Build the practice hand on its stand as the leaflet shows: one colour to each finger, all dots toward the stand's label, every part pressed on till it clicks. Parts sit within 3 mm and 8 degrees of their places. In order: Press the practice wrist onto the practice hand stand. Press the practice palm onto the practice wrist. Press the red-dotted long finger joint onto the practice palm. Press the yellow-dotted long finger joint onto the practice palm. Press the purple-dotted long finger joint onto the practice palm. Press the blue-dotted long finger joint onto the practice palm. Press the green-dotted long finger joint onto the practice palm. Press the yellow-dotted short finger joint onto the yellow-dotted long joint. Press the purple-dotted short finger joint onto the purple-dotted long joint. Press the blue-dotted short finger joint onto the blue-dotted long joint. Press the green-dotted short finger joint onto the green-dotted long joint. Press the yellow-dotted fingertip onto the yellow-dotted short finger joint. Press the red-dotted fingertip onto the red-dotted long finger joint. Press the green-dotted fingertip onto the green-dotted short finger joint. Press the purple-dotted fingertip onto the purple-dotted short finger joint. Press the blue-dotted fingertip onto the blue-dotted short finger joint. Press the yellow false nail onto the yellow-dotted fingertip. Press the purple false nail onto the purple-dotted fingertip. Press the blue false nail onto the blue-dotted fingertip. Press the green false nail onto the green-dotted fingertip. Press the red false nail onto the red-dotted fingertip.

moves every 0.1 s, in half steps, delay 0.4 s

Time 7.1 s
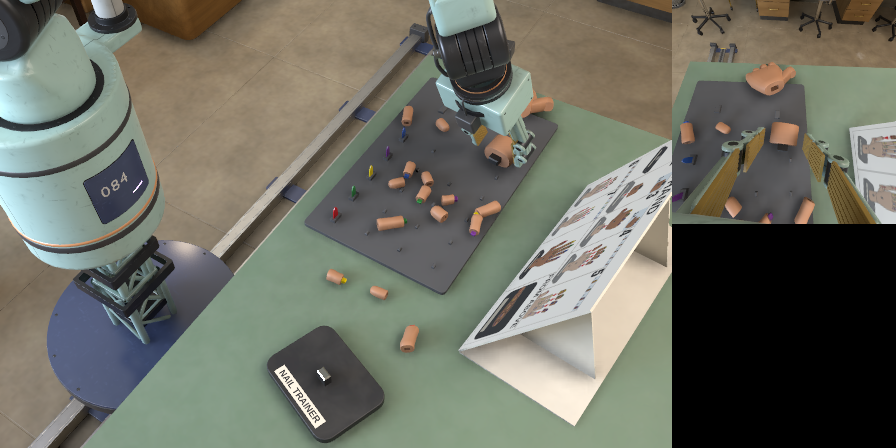C551 R565730477528590533575501434075e496546459

R502502500
hold
hold
R500500500500500500471
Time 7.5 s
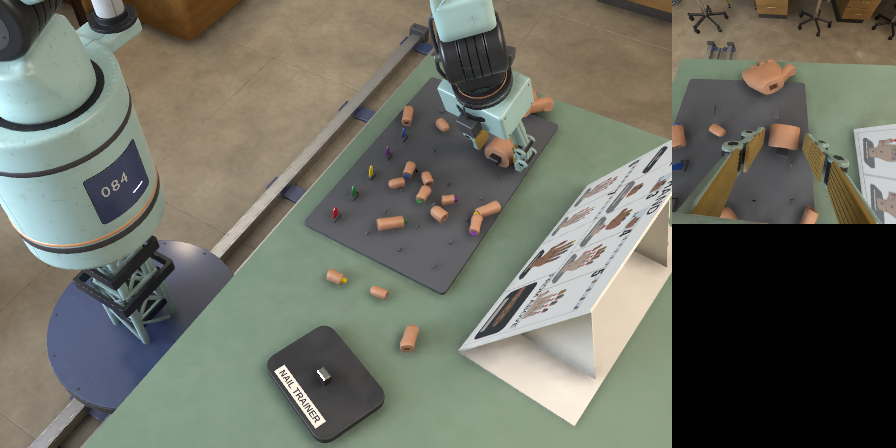C551 R566733478529591531574500433075e498547460

hold
hold
hold
hold
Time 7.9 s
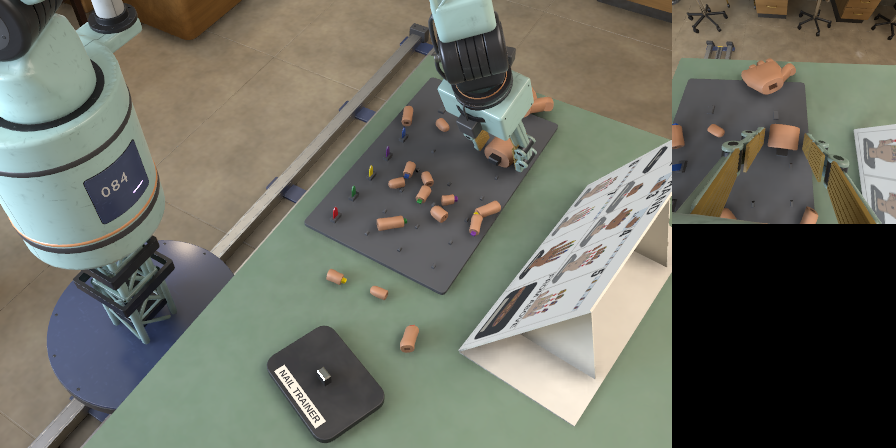C551 R566733478529591531574500433074e498547460

hold
hold
hold
R498492500
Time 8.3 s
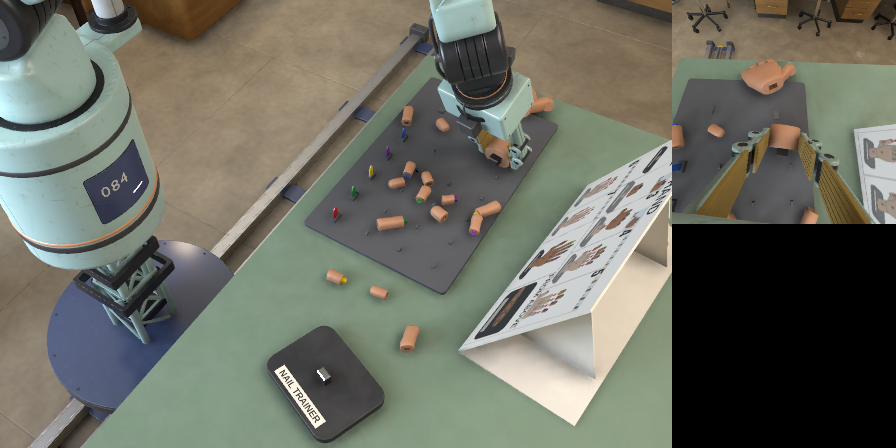C551 R566733478529591531574500433055e498547460

R495482495
R486466481
R474456465500500502500
R463456453497500507500
R456468446494500511500
R461480451491500514500
R467488460487502517500
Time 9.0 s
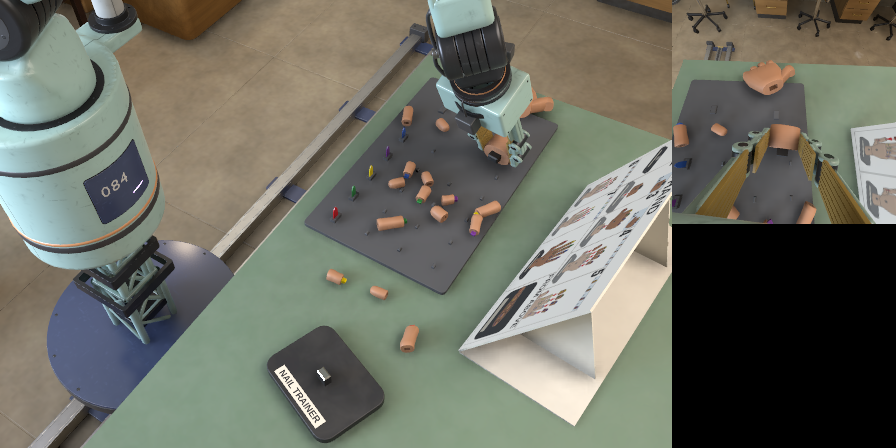C551 R565728476529591531574499433055e493542458

R475492467485502517500
R475494467485502517500
R474494463485502517500
R471494459483502518500
